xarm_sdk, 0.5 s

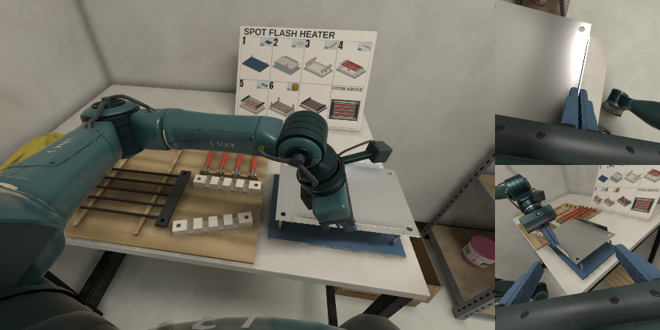R 435 -244 196, 29 91 -31, 95 -30 0, 110. L 409 -22 95, 17 -50 -85, -96 -28 -2, 2. Base. Camera 104 35 471, 66 31 -68, 43 -90 0
right.set_servo_cartesian([435.5, -244.4, 195.8, 179.4, -72.2, 73.2])
right.set_gripper_position(850)
left.set_servo_cartesian([409.0, -22.2, 94.7, -178.4, -31.5, -74.5])
left.set_gripper_position(12)
base.move(0.0, 0.0, 0.0)

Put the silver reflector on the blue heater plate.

right.set_servo_cartesian([435.3, -244.2, 195.9, 179.4, -72.2, 73.2])
left.set_servo_cartesian([413.9, -18.7, 87.1, -178.0, -31.0, -74.7])
left.set_gripper_position(0)
